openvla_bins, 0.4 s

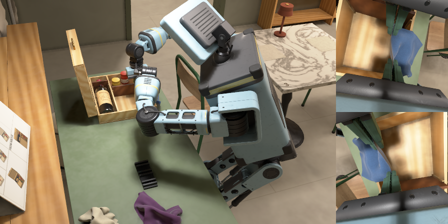R -151 -125 1934, 6 86 51, -95 20 -22, 2. L -110 -73 1878, -10 49 87, 95 -20 23, 4. Base. Camera 1192, 3 -78 -62

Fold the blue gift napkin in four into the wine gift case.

103 149 135 129 130 125 13 106 146 133 130 131 125 14 128 128 128
